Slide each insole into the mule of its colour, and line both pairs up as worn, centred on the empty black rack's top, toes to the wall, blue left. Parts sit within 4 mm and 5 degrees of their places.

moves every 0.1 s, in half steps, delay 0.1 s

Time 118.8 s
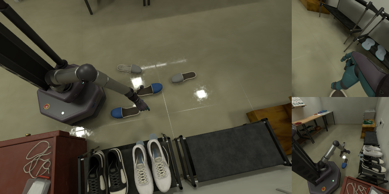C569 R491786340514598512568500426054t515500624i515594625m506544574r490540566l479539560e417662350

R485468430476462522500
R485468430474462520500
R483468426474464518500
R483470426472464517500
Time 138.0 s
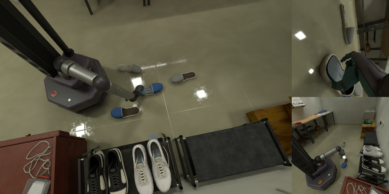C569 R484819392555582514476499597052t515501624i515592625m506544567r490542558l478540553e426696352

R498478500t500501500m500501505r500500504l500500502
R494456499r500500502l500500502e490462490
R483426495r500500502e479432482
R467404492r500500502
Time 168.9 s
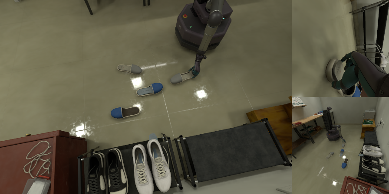C569 R610819439444580480533499405047t515504624i515589626m506544574r490540566l479539560e622688476

Rt500504500i500497500m500500497r500500497l500500498
R500500500t500507500i500495500l501500497
R498500500m500500497r500500497
R496500497m500500498r500500498
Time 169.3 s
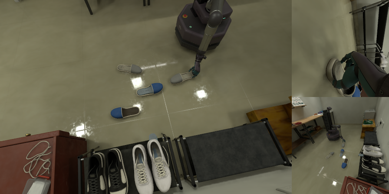C569 R610819439444580480533499405041t514508624i515585626m506544571r490540563l479539558e622688476

R494500499t501500500i500499500m500500499r500500499
R496500499t501493500i500506500m500500502r500500502l500500501
Rt501489500i500510500m500500504l500500502
Rt501489500i500510500
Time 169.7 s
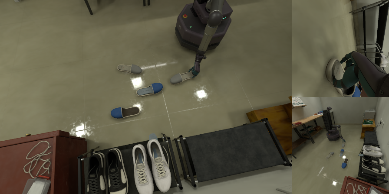C569 R610819439444580480533499405043t514508624i515587626m506544571r490540564l479539557e622688476

Rt501491500r500500502
R500496500t500497500i500501500l500500501
R502478500t501500500
R506456501t500502500
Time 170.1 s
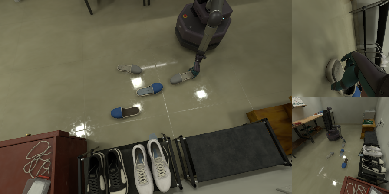C569 R610819439444581480533499405057t515498624i515595626m506544574r490540566l479539559e622688476

R510426502
R509404504
R511394504e512394533
R509398504
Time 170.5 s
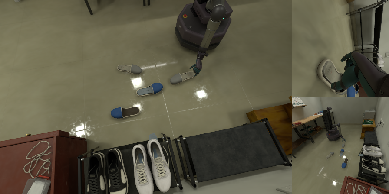C569 R611806440444580480533498405055t515499624i515594626m506544574r490540566l479539559e623678478

R508430503
hold
hold
hold
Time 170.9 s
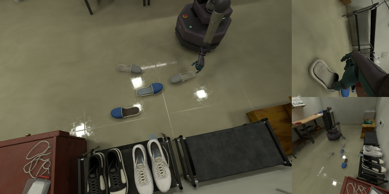C569 R612795440444581480533499405055t515499624i515594626m506544574r490540566l479539559e625665483

R500498500
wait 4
R497538495t500498500i500502500
R495576493500500498500
R489608494i500501500
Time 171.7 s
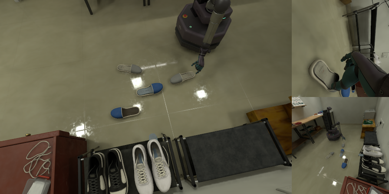C569 R612798440444581480533499405056t515498624i515596626m506544574r490540566l479539559e625665482

R487610494e482610468
R485592495e482594478
R489568496e482570488
R492536499e491540494
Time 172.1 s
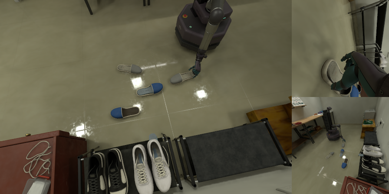C569 R610816439445581480533499405057t515497624i515596626m506544574r490540566l479539559e622683477

R496516499e496518497
Re502506498
hold
hold
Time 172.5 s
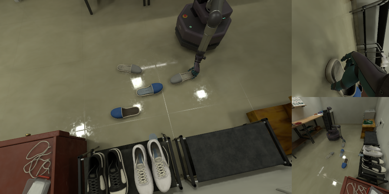C569 R609819438445581480532499405057t515497624i515596626m506544574r490540566l479539559e621688476

Rt500506500i500495500
Rt500512500i500489500
Rt500508500i500490500
Rt500499500i500501500
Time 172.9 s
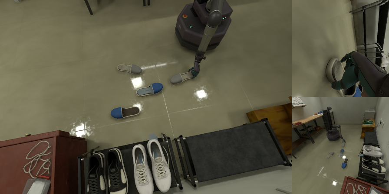C569 R609819438445581480533499405049t515503624i514590626m506544574r490540566l479539559e621688476

Rt500504501i501498501m500500499r500500499l500500499
Rt500507501i501495501m500500497r500500497l500500497
Rl501500497
R500496502t501505500m500500497r500500497
R500494500m500500497r500500497l501501497
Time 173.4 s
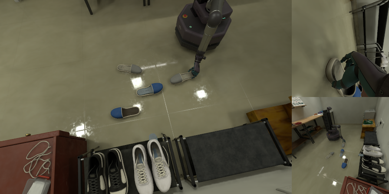C569 R609819438445581480532498405048t515504625i515590626m506544572r491540563l479539557e621688476

R496494499t501505500m500500497
R492496497i501496500m500500497r500500497
R491502496t500505500i500497500m500500497l500501498
R494504497t500504500
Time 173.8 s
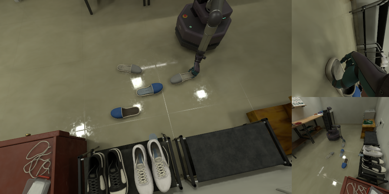C569 R609819438445581480533499405042t515507625i515586626m506544568r491540560l479540554e621687476

Rt500501500i500500499m500500501r499500501l500500501
Rt500495500i500505500m500500505
Rt501492500i501508500m500499507r500500506l500499505
Rt501492500m500500506r500500505
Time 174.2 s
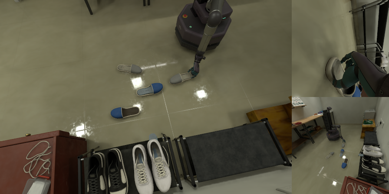C569 R608819438445581480532499405043t514508625i515587626m506544568r490540560l479540554e621688476

R500502500i501507499r500500504l500499504
R500498500i501506499r500500502l500500502
R502480500i501506499
R504456501i501505499
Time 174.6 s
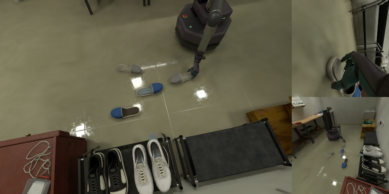C569 R608819438445581480532498405053t515500625i515593626m506544574r490540565l479539559e621688476

R510426502i500501500e507428516
R515402505i500498500e512408525
R521392508i500497500e521396530
R521398510e524402533
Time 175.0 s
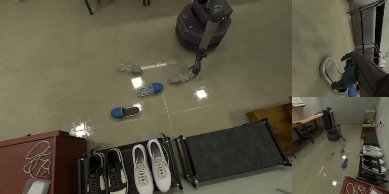C569 R609809438445581480533498405055t515500625i515596625m506544574r490540566l479539559e622678478

R515432507e518434524
R508466503e508466514
hold
hold
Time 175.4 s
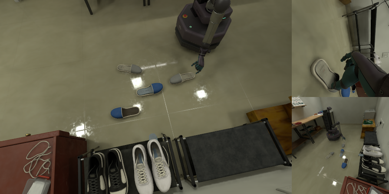C569 R612795440445581480533499405054t515500625i515594625m506544574r490540566l479539559e625665483

R500498500
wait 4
R525538498500506500500t500510499i500486500
R547576499500510502500
R560606503t500510499i500487500
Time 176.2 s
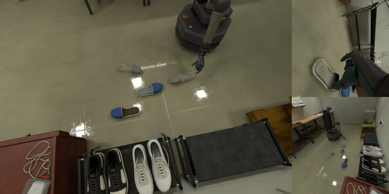C569 R613796439445581480532498405050t515502625i515591625m506544574r490540566l479539559e625665482

R551602508t500511500i500488500e530606457
R533570508t500512500i500490500e511574476
Rt500511500i500496500e506538489
R504508501t500498500i500499500
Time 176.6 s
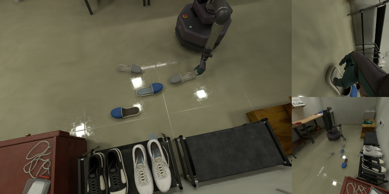C569 R622813440443581483528499404026t515517624i515573625m506544574r490540566l479539559e632682474

Rt500501500i500494499m500500498r500500498l500500499
Rt500503500i500496500m500500501r500501500l501500500
Rt500511500i500490500m500500501
Rt500511500r500500501l500500501
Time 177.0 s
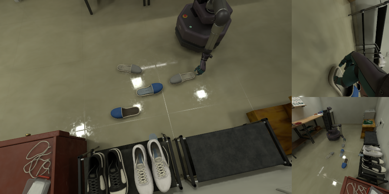C569 R622815440443580482528499404020t515520624i516568625m506544573r490540565l479539559e632684474

Rt500510500i500496500
Rt500503500i500498500
Ri500501500
Rt500502499i500495499m500500499r500500499l500500499
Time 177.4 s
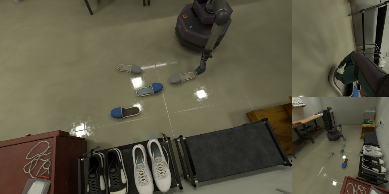C569 R622814440443581482528499404006t515532624i516562625m506544575r490540566l479539560e632684474

Rt500502500i500499500m499500500r499500500l501500500
Rt500503499i500497499m500500499r500500499l500500499
Rt500504499i500497499m500500497r500500497l500500498
Rt500501500i500499500m501500500r501500500l500499500
R500502500t500503500i500498500m500500499r500500499l500500499
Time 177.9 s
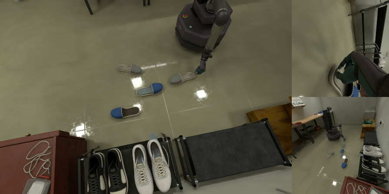C569 R622814440443581482528499404000t515535623i516558624m506544572r490540564l478539558e632684474

R500516500m500500497r500501498l501501498
R498530500t500498501i500503501m500500501r499500502l500500501
R490528498m500500502r500500502l500500502
R483516495l500500502
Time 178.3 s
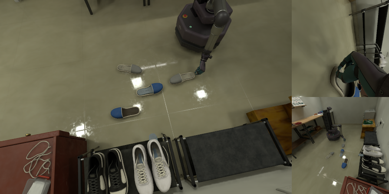C569 R622818440443581482528499404001t515535624i516558625m507544572r490540565l479539558e632686473

R477502494m500500501r500500501
R477500494
R483500495
R491500496t499499500i499500500
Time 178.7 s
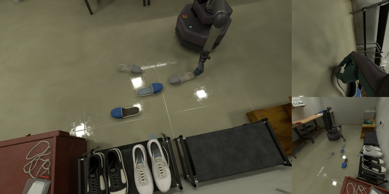C569 R619819439443580482528499404003t515534624i516560625m507544574r490540566l479539559e631688473

hold
hold
hold
R500496500t500499500
R500492500
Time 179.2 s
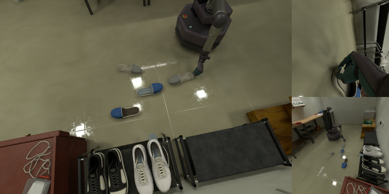C569 R618819439443581482528499404004t515533624i515560626m507544574r490540566l479539559e630688474

R496492499
R490494498t500501500
R487496495t500501500
R487498495
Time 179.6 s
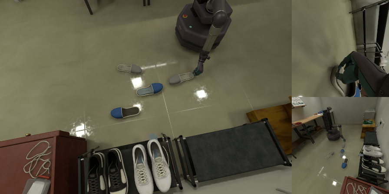C569 R617818439443581482528499404005t515532624i515560626m507544574r490540566l479539559e630687474

R491498496
R494496499t500494500i499506500
R500480500t500490500i499510500
R502460500t500493500i499507500e496464509
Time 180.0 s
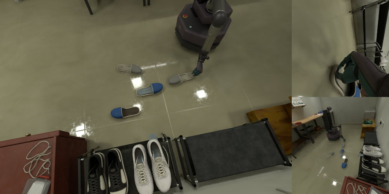C569 R616818438443581482528499404005t515532624i515561625m507544574r490540566l479539559e629687474

R491430494t500486500i500514500
R475406491498502498500t500496500i500504500
R466394488t500487500i500513500
R465398489t500484500i500516500
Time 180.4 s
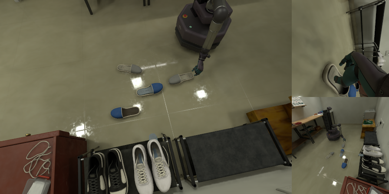C569 R614808438444581482528498404025t515519625i515575626m507544574r490540566l479539559e628677477

R477430494
hold
hold
hold
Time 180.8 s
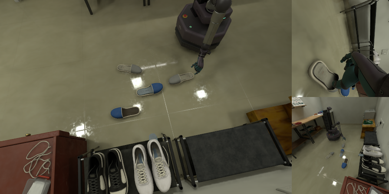C569 R610795436444581482528498404048t515504625i515590626m507544574r490540566l479539559e626664483

hold
R500498500
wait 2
R498500498501512496500t500488499i500511499
R496500497502526490500
R497500495503536486500e514494499
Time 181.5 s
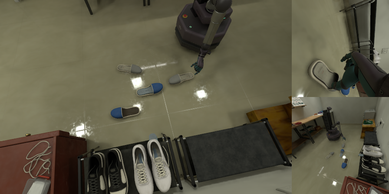C569 R609795436444582484524498403059t515497624i515597625m507544574r490540566l479539559e627664483

R497498495503542484500t500497500
R495498495501544484500
R495498495501544484500
R494500497499544484500
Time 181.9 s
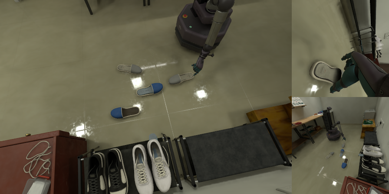C569 R609795436450587499500498400067t515491624i515602625m507544574r490540566l479539559e630663482

R494500497499544484500
R492500497497544485500e515500497
R492500497497544485500e513500498
R494500497495544485500e509502498
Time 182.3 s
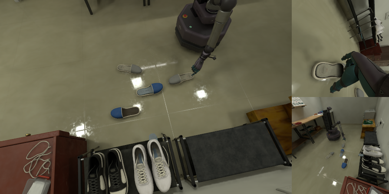C569 R608795436460591509473498404066t515491624i515602625m507544574r490540566l479539559e633662482

R494500499495544485500
R492498499492544486500
R492500499492544486500
R492500499490544486500
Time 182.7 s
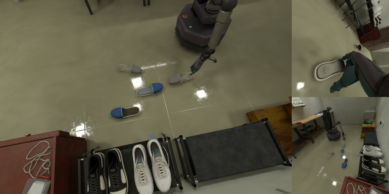C569 R607796436472595515449498414066t515491624i515602625m507544574r490540566l479539559e635663482

R494500499490544486500
R492500501490544488500
R492500501490544490500
R492500501488544490500
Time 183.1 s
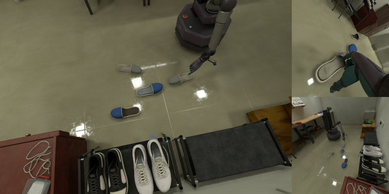C569 R606796435483597516428499431066t515491624i515602625m507544574r490540566l479539559e634663481

R494500499488544490500
R494500501487544492500
R494500501485544493500
R493500503485544493500
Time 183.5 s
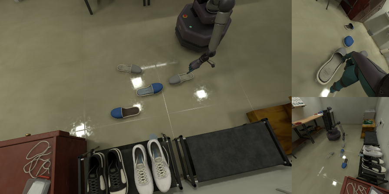C569 R605796435493599511412499452066t515491624i515602625m507544574r490540566l479539559e631664481

R494502501485544493500
R494502501485544495500
R494502501485544495500
R493500503484544497500
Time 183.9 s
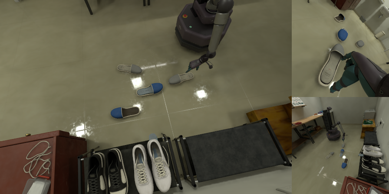C569 R605797435498600503403499477066t515491624i515602625m507544574r490540566l479539559e630666481

R494500501484544497500
R495502503484542499500
R496502501484544501500
R496502501484544501500
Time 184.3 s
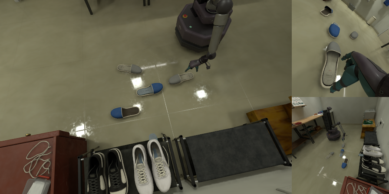C569 R604797435499600494400499503066t515491624i515602625m507544574r490540566l479539559e629667480

R498504502483544503500
R498504502485544503500
R498504502485544505500
R496504501485544505500
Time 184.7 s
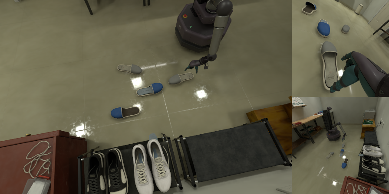C569 R603798435495599485404499529066t515491624i515602625m507544574r490540566l479539559e630670479

R496504501484544507500
R496504501486544508500
R498504502486544508500
R498504500486544510500
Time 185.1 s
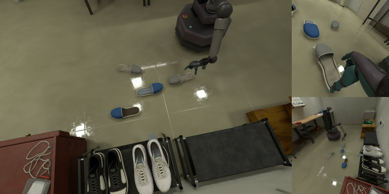C569 R602799435486597479416499554066t515491624i515602625m507544574r490540566l479539559e631673477

R498504500486544510500
R498506500488544510500
R498506498490544512500
R498506498490544512500
